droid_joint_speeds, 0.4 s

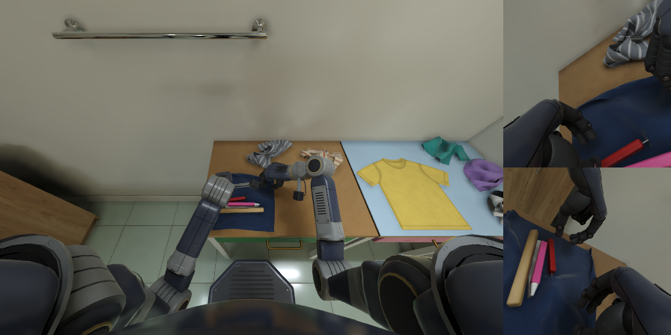R joints 5 12 -6 97 41 -86 -60, 445 -71 844, 6 13 -99, 40 91 15, 19, tips 15 30 124, 24 64 125, 7 64 125, -10 40 66, -22 39 60. L joints -39 3 10 113 -21 -87 34, 413 90 851, -3 -1 -100, -98 -17 3, 21, tips 15 -30 124, 23 -65 125, 7 -66 125, -10 -40 66, -21 -39 59. Torso joints 596. Base. Head 0 54. Camera 105 0 1447, 58 0 -81, 0 -100 0

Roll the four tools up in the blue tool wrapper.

[-0.08, 0.02, -0.11, -0.06, -0.21, -0.10, -0.01, 0.80, 0.000, 0.000, 0.000, 0.000, 0.000, 0.000, 0.000, 0.000, 0.000, 0.000, 0.000, 0.000, 0.000, 0.000, 0.000, 0.01, 0.31, 0.00, -0.33, 0.19, -0.22, -0.09, 0.78, 0.000, 0.014, 0.004, 0.000, -0.004, 0.003, 0.000, -0.002, 0.002, 0.000, 0.000, 0.006, 0.000, 0.000, 0.005, 0.000, 0.000, 0.000, 0.000, 0.00, 0.00]
